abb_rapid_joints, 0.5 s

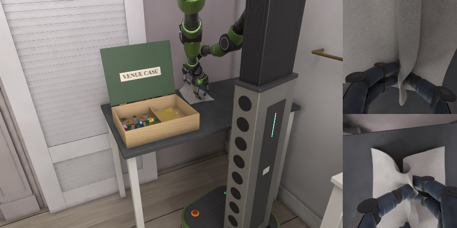R joints 8 29 49 41 -77 86, 631 -224 60, -1 0 -100, -23 -97 0, 0, tips 0 11 138, 12 21 145, -12 20 145. L joints -41 48 3 53 -45 80, 478 -205 18, 0 2 -100, -25 -97 -2, 2, tips 0 10 144, 12 -10 145, -12 -10 146. Torso joints 768. Base. Camera -668 861 715, 72 -51 -46, -60 -80 -4
T_ROB_R: MoveAbsJ [7.6,28.6,48.6,41.0,-76.7,86.2], vmax, fine, tool0;
T_ROB_R: g_MoveTo 0.0;
T_ROB_R: Set_thumb [0.0,10.9,137.7];
T_ROB_R: Set_index [11.5,20.6,144.7];
T_ROB_R: Set_middle [-11.5,19.7,144.8];
T_ROB_L: MoveAbsJ [-41.1,48.3,2.8,52.5,-44.8,80.1], vmax, fine, tool0;
T_ROB_L: g_MoveTo 2.5;
T_ROB_L: Set_thumb [0.0,9.9,144.3];
T_ROB_L: Set_index [11.5,-9.7,145.5];
T_ROB_L: Set_middle [-11.5,-9.6,145.7];
Set_torso [767.6];
Set_base [0.0,0.0,0.0];

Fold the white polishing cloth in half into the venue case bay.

T_ROB_R: Set_thumb [0.0,24.1,127.3];
T_ROB_R: Set_index [11.5,1.9,137.7];
T_ROB_R: Set_middle [-11.5,1.0,137.6];
T_ROB_L: g_MoveTo 5.1;
T_ROB_L: Set_thumb [0.0,11.0,145.4];
T_ROB_L: Set_index [11.5,-10.9,146.3];
T_ROB_L: Set_middle [-11.5,-9.8,146.4];
